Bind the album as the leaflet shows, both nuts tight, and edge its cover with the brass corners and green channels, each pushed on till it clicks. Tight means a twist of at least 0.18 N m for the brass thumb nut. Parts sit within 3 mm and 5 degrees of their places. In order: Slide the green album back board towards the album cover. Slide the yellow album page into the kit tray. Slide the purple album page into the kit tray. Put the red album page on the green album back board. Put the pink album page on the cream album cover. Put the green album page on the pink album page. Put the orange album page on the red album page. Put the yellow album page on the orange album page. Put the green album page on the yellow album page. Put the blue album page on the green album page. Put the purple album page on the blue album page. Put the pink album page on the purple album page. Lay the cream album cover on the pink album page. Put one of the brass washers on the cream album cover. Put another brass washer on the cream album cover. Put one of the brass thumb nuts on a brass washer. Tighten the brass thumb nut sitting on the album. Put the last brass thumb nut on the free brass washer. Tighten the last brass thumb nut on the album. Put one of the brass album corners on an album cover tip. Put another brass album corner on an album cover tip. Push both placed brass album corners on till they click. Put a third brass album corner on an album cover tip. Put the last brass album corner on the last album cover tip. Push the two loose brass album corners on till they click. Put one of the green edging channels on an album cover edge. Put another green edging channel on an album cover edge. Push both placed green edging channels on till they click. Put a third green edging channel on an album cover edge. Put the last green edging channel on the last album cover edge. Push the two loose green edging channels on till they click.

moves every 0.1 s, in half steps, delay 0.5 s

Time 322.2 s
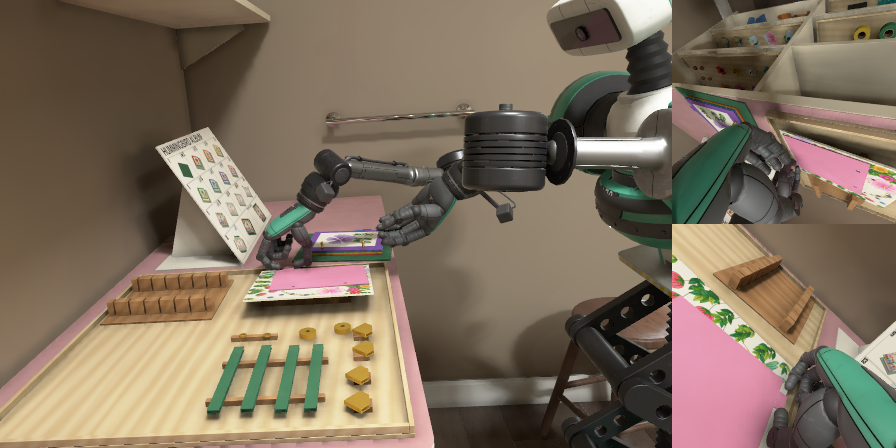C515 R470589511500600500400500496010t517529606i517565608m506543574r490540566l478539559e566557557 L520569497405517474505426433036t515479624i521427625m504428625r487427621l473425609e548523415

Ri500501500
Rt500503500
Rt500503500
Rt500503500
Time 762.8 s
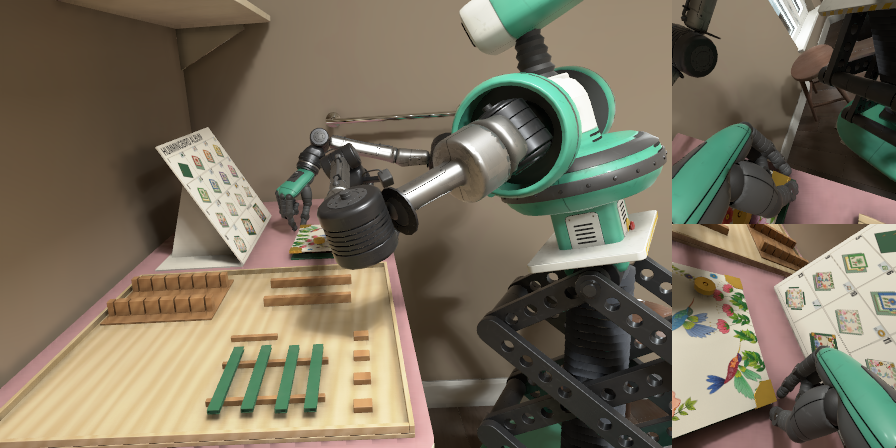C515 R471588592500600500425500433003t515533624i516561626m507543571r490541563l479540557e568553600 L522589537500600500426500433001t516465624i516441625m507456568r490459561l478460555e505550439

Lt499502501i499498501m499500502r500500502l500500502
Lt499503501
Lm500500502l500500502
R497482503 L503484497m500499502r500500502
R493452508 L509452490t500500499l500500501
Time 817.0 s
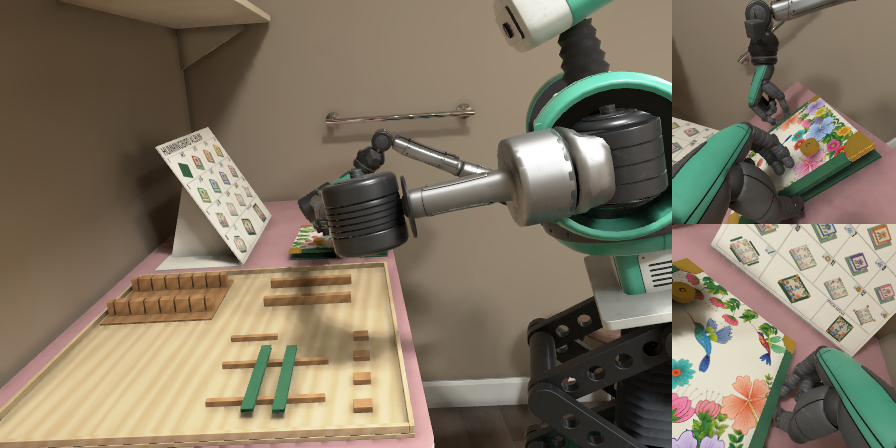C515 R500587590500600501401500511001t512536623i515562625m507543573r490541565l479540559e602567575 L498588542504591541492541409031t515481626i524435625m506435625r490460566l479461560e507540419

Rt502497501i500497499m500501498r500501498 Lr499499498
Rt502497501i500497499m499500500r500501500l500500501 Ll500499499
Rt502497501i500498499m500500502r500501502 Ll500499499
Rm500500503r500500503l500500502 Lr500499499
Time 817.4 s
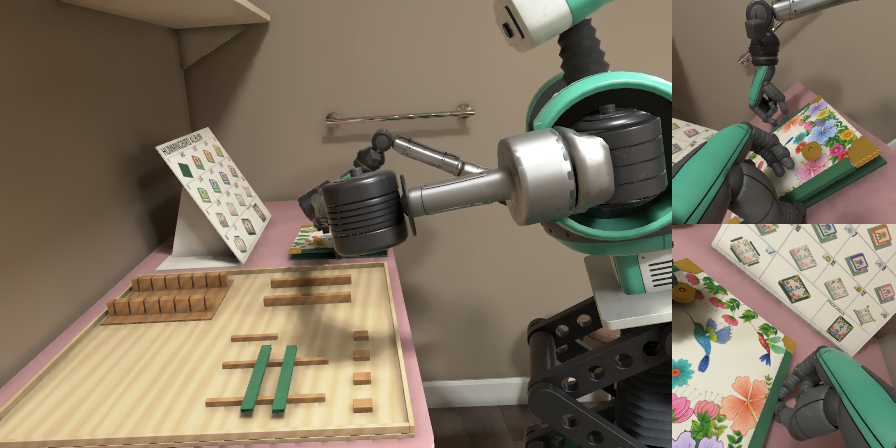C515 R500587590500600501401500511000t513540622i516560625m507543569r490541561l479540555e602567575 L498587543504591541492541409035t515488625i523437624m506438624r491460562l479461556e507540419

Rt503497501m500500503l500499502
Rr500499502
Rt503499500i501495499
Rt503500500i501494499m500500499r500500499l501501499
Rt503501500
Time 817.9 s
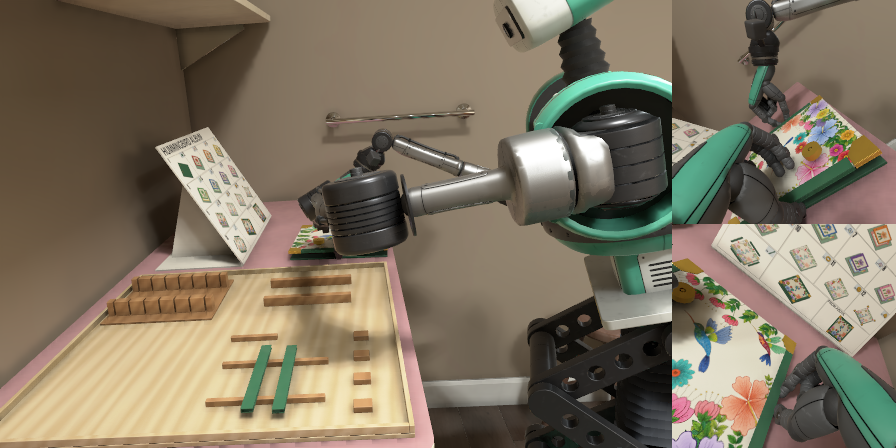C515 R500587590500600501401500511000t512538623i515562625m507544568r490541561l479540555e602567575 L498587543504591541492541409035t515488625i523437624m506438624r490459560l478459554e507540419

Rm500500498r500501498l500501498
Rt503499501
Rt503498501i501496499
Rt503497501i501497499m500500501r499500500l501500501
Rr500500501
Ri500498499m500500502r500499502l501499502
Rt502497501m500500502
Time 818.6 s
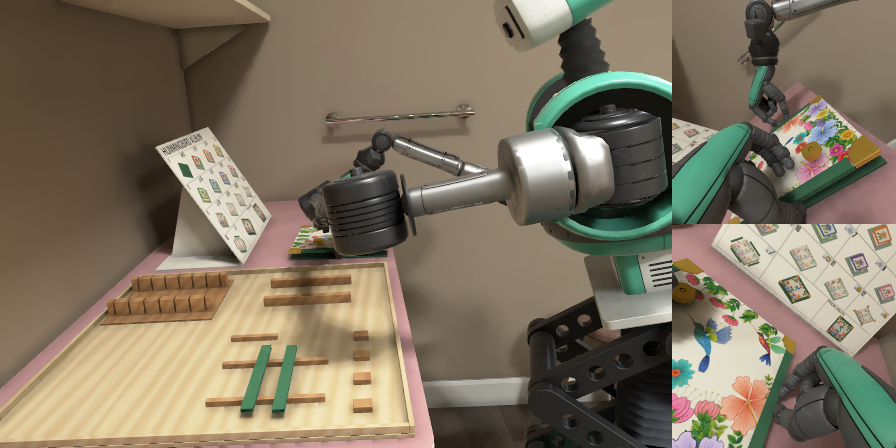C515 R500587590500600501401500511000t513538623i515561626m507544568r490541561l478540555e602567575 L498587543504591541492541409035t515488625i523437624m506438624r490459559l478459554e507540419

Rr500500502
Rm500500502l500500501
Rt503497501
Rl500500501
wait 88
R498500487 L502496501t501476497i500502500m500502499
R497500491 L501496490t502463492i499508498m500508497
R498500493 L500496485t504450484i498515495m499514494e499498483
R499500496498496499500t502499500i500497500 L500492485t505449479i498516494m499515493r500499498l500500499e499496483
R500500500t502500500m500500499 L501494484502502501500t504459484i498510496m500510495l500499498e499498483
R499500502497496501500r500500499l500500499 L500500481t502470489i499506498m501504499r500499498
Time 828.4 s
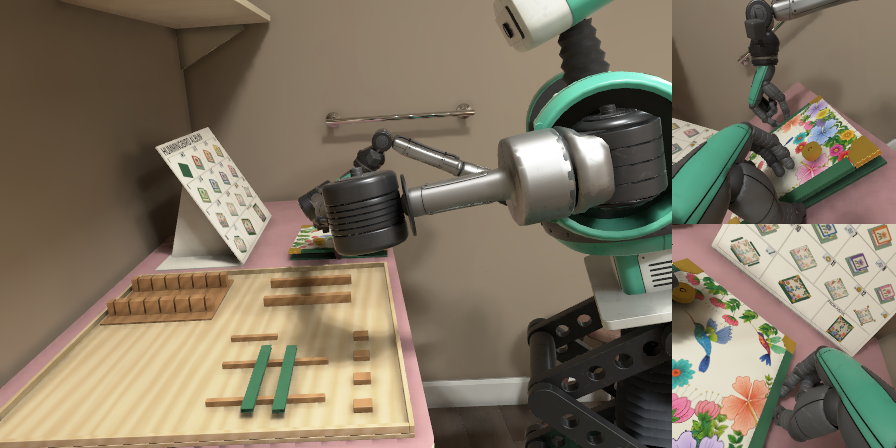C515 R500587590500600501401500511001t512537623i515562625m507544572r490541564l479539558e602567575 L498587543504591541492541409035t515487625i523437624m506438624r490459559l478459554e507540419

R499500502t501499500 L498502487t501479493i499504499m501499502r500499498l500499498
Lt500486495i500502499m500496503
Rt500497501i500502500m499500502r500500502l500500502 L499498497t500490497i500501500m500495504
Rl500500502 Lt500493498i500499500m500494504
